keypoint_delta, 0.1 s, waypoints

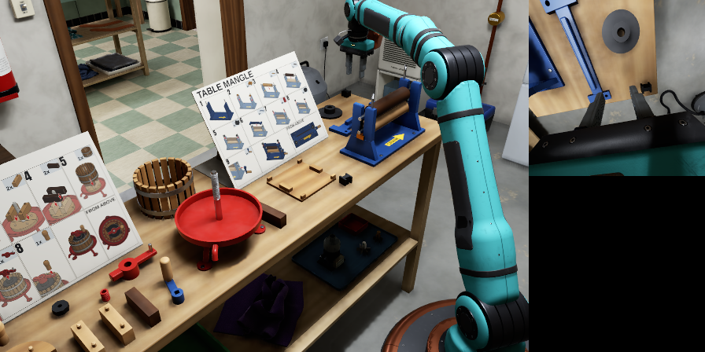R 299 629 1608, 0 100 -1, -70 0 71, 44. Base. Camera 765, -2 55 84, 100 4 0

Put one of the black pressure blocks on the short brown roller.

R489552591499501502500500503 B500500500
